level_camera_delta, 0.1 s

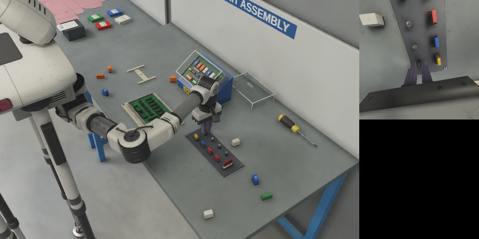R 94 1014 1034, 1 100 0, -84 0 -55, 12. Base. Camera 1044, -1 68 74, 100 1 0

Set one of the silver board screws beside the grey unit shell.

R500501500500500500488
